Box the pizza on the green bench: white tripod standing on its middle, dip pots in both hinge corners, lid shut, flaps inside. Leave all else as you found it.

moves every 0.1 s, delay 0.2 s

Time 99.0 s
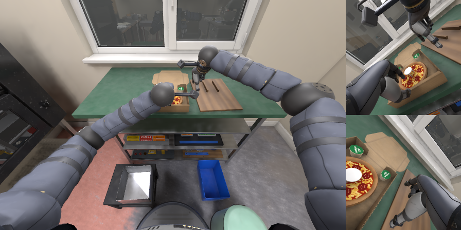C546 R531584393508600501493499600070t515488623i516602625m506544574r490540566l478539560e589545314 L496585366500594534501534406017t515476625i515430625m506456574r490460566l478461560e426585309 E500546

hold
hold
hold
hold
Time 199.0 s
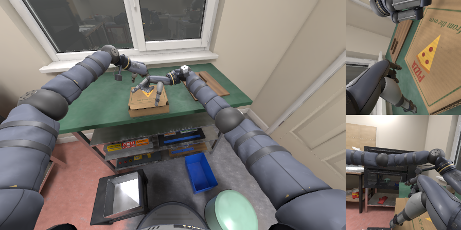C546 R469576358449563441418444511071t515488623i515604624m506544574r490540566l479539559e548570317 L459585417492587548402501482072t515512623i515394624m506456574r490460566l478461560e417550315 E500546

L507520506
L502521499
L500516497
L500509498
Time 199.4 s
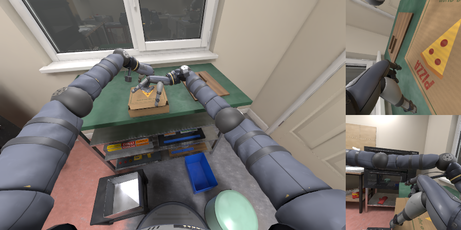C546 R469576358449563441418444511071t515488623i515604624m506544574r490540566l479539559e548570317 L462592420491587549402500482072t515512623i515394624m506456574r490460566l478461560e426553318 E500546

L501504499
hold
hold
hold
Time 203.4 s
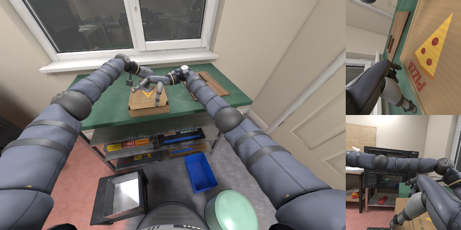C546 R469576358449563441418444511071t515488623i515604624m506544574r490540566l479539559e548570317 L462594419491587549402500482072t515512623i515394624m506456574r490460566l478461560e425554317 E500546

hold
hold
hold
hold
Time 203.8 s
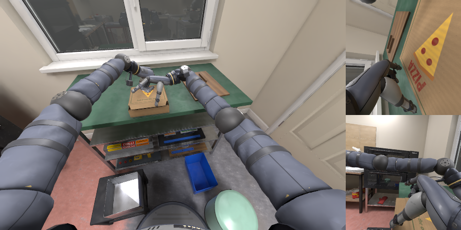C546 R469576358449563441418444511071t515488623i515604624m506544574r490540566l479539559e548570317 L462594419491587549402500482072t515512623i515394624m506456574r490460566l478461560e425554317 E500546

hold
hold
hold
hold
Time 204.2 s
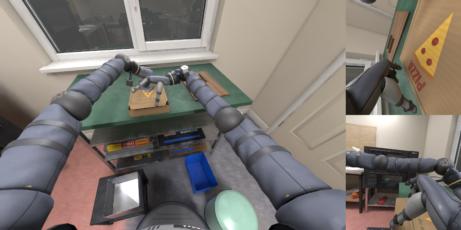C546 R469576358449563441418444511071t515488623i515604624m506544574r490540566l479539559e548570317 L462594419491587549402500482072t515512623i515394624m506456574r490460566l478461560e425554317 E500546

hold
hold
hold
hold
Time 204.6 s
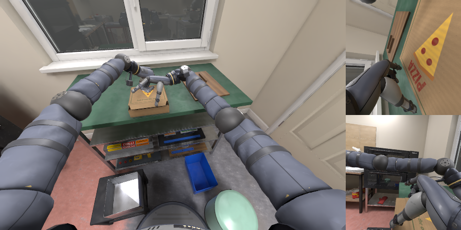C546 R469576358449563441418444511071t515488623i515604624m506544574r490540566l479539559e548570317 L462594419491587549402500482072t515512623i515394624m506456574r490460566l478461560e425554317 E500546

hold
R500501499
R502505496 L500500498499500500500
R503510492e514509500 L501500495e493497500
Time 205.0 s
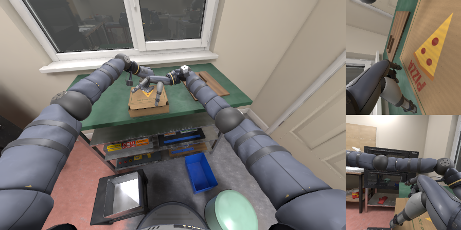C546 R469576358449563441418444511071t515488623i515604624m506544574r490540566l479539559e548570317 L462594419491587549402500482072t515512623i515394624m506456574r490460566l478461560e425554317 E500546

R503514493500499500500 L501499494499500500500
R501516496 L501499494498499499500
R500516499 L501500495
R500515501 L500501496
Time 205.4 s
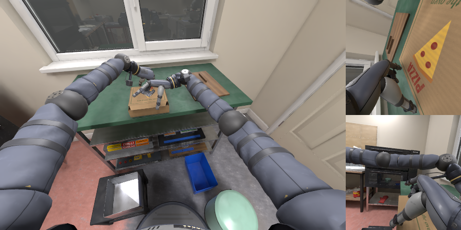C546 R470582355450563441417445511071t516488623i515604624m506544574r490540566l479539559e552574317 L462594417491588547402500481072t515512623i515394624m506456574r490460566l478461560e422553317 E500546

R499512503501501500500 L500500498499500500500
R499509505502502500500t498500500
R500508506504502499500
R499509506505502499500t494500499 Lt501500500
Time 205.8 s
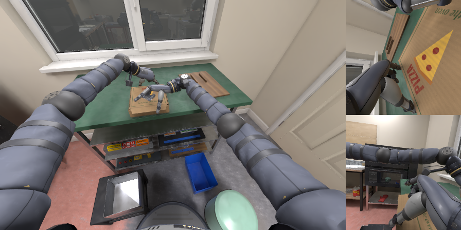C546 R469586357449564443418444511071t519488623i515604624m506544574r490540566l479539559e551576316 L462594416491588546402500481072t514512623i515394623m506456574r490460566l478461560e421553317 E500546

R499509507506504499500t492499499 Li501500500
R499508508508506499500t489499499
R500506507512507499500t487498499 Lt502500500
R500504505514508499500t485499499 Li502500500
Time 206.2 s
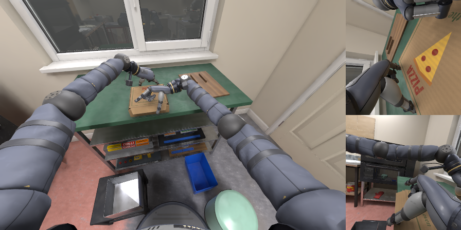C546 R469590359447570451417446512071t524488623i515604624m506544574r490540566l479539559e554577316 L462594416491588546402500481072t514512623i514395624m506456574r490460566l478461560e421553317 E500546

R500501504515509499500 Lt503499500
R500500504516509499500t483501498 Li503499500
R500498504515509499500t482502499 Lt504500500
R500495504513508499500t483503499e518500498 Lt504500500i504499500
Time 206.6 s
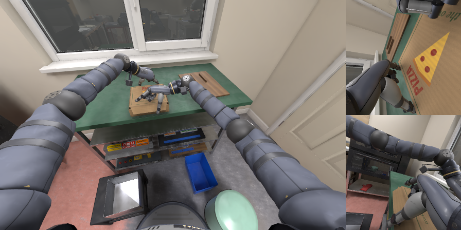C546 R468591361444579475417445512073t521486623i515604624m506544574r490540566l479539559e563582314 L462594416491588546402500480071t513512622i514395624m506456574r490460566l478461560e421553317 E500546

R500492503511505499500t486503499 Lt504499500i504499500
R500491502509504500500t486504499 Lt504498500
R500490501506503500500t489503499 Lt504497501i504498500
R501489500505502500500t491504499 Lt506496502
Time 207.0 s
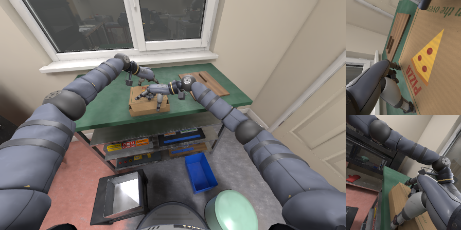C546 R468588362444582493417445512072t512486622i515604624m506544574r490540566l479539559e570582313 L462594416491588546402500480070t515511622i514395623m506456574r490460566l478461560e421553317 E500546

R501488500505502500500t493503500e502498501 Lt505497501i504500500
R500488500505502500500t494503500 Li504502501
R500489502505502500500t496503500 Li504503501
R499491505504502499500t497503500 Lt503498501i503504502
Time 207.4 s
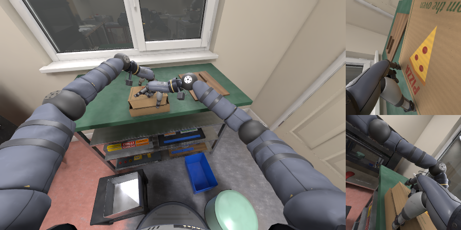C546 R468583362444583501418444512071t509488622i515604624m506544574r490540566l479539559e572581313 L462594416491588546402500480069t516509623i516394623m506456574r490460566l478461560e421553317 E500546

R499494508504501499500t499502500 Li503505502
R498497509504501500500t499502500 L501502498i502506502
R498499510504502500500t500501500 Lt502498500
R498499510503502499500t502501500 Lt502498500i502506502
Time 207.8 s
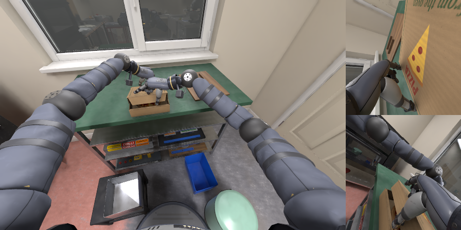C546 R468581365445583506418445511070t511489622i515604624m506544574r490540566l479539559e572579314 L462594416491588546402500481069t516510623i516397624m506456574r490460566l478461560e421553317 E500546

Rt503501500
R499500502501500500500t502501500 Lt503498500i502506501
Rt497501500 Lt502498500
Rt495502500
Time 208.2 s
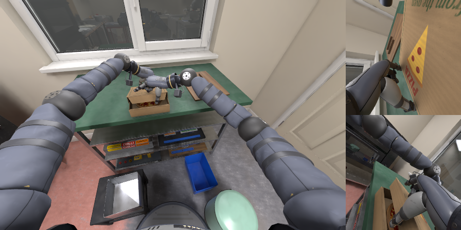C546 R467581368446583510417445511071t518488622i515604624m506544574r490540566l479539559e571578314 L463594416491588547402501481065t516508623i516400625m506456574r490460566l478461560e421553317 E500546

Rt495502500
Rt497502500 Li501505502
Rt496502500 Li501506502
hold
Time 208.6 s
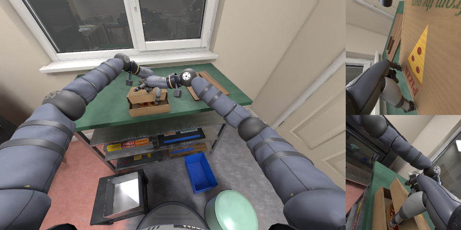C546 R467581368446583510417445511070t516488622i515604624m506544574r490540566l479539559e571578314 L463594416491588546402501481064t516508623i516401625m506456574r490460566l478461560e421553317 E500546

Rt501502500 Li502506501
Rt498503500
Rt496504501 Lt501500500
Rt496503501 Li501503501
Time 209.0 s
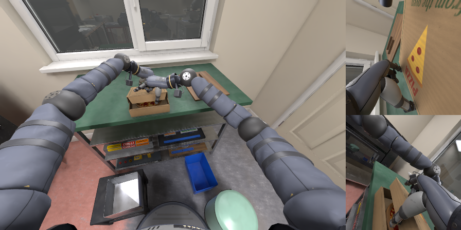C546 R467581368446583510417445511070t518489622i515604624m506544574r490540566l479539559e571578314 L463594416491588546402501481062t516508623i516405626m506456574r490460566l478461560e421553316 E500546

Rt497503501
Rt496503500
Rt497503500
Lt502499500i502502500
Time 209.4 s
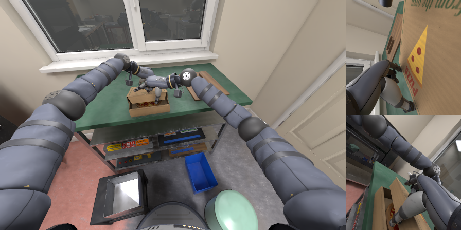C546 R467581368446583510417445511069t517490622i515604624m506544574r490540566l479539559e571578314 L463594416491588546402501481063t516508623i515404626m506456574r490460566l478461560e421553317 E500546

Rt496502500
Rt497502500 Lt503500500
Rt496502500
Rt497502500 Li502502501
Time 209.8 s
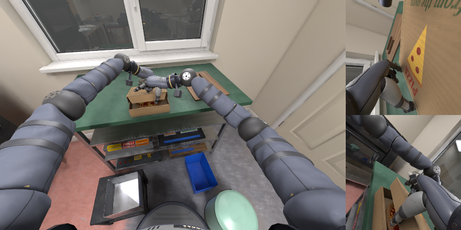C546 R467581368446583510417445511069t516490622i515604624m506544574r490540566l479539559e571578314 L463594416491588546402501481062t516507623i515404626m506456574r490460566l478461560e421553316 E500546

Rt499502501 Li502503501
hold
Rt497502500
Rt497502500
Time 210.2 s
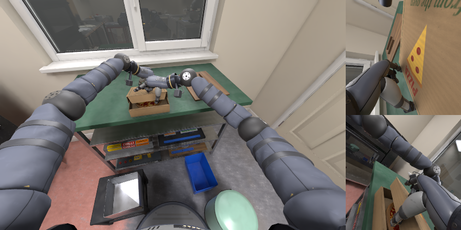C546 R467581368446583510417445511068t517490623i515604624m506544574r490540566l479539559e571578314 L463594416491588546402501481063t516508623i516404626m506456574r490460566l478461560e421553317 E500546

Rt501501500
Rt498502500
Rt496502500
Li501503501
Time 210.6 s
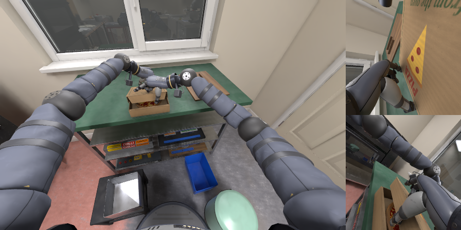C546 R467581368446583510417445511068t518490622i515604624m506544574r490540566l479539559e571578314 L463594416491588546402501481063t516508623i516404626m506456574r490460566l478461560e421553317 E500546

hold
Rt501501500
Rt497502500
Rt501501500 Li502502501
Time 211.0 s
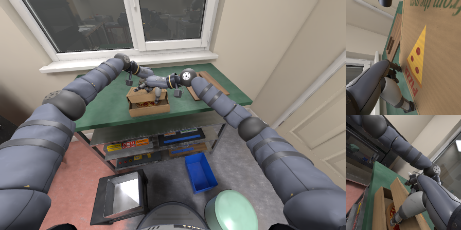C546 R467581368446583510417445511068t516491622i515604624m506544574r490540566l479539559e571578314 L463594416491588546402501481063t516508623i515404626m506456574r490460566l478461560e421553317 E500546

hold
Li502501500
Rt499501501
Rt494502500 Li501500500
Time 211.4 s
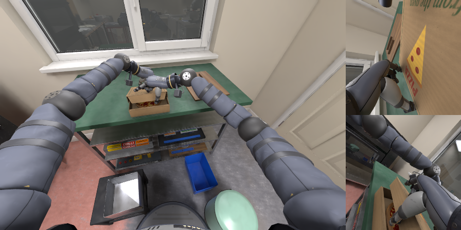C546 R467581368446583510417445511068t519491622i515604624m506544574r490540566l479539559e571578314 L463594416492588546402501481063t516508623i516404626m506456574r490460566l478461560e421553317 E500546

Rt495502500
Rt494502500 Li501500500
R500500501
Li502500500
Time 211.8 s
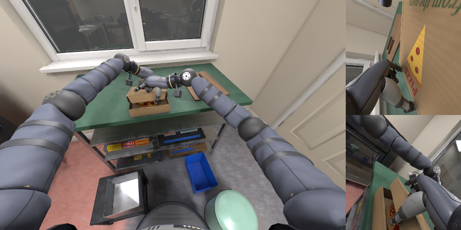C546 R467581368446583510417445511068t517491622i515604624m506544574r490540566l479539559e571578314 L463594416491588546402501481063t516508623i515403626m506456574r490460566l478461560e421553317 E500546

Rt499501500
Rt497501500
hold
hold
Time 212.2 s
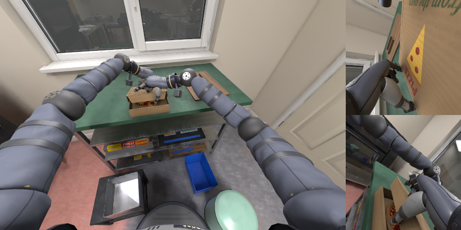C546 R467581368446583510417445511067t516491622i515604624m506544574r490540566l479539559e571578314 L462594416491588546402500481063t516508623i516403626m506456574r490460566l478461560e421553317 E500546

Rt501501500
Rt497501500
Rt497501500
Rt495501500 Li501501500
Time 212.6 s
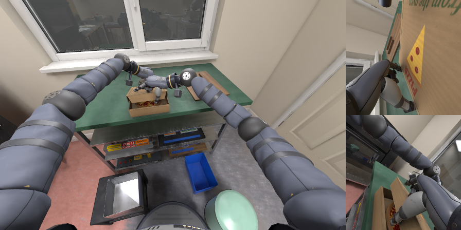C546 R467581368446583510417445511067t518491623i515604624m506544574r490540566l479539559e571578314 L462594416491588546402500481063t516508623i516403626m506456574r490460566l478461560e421553316 E500546

Rt496501500
hold
Rt499501500
Rt497501500 Li501501501
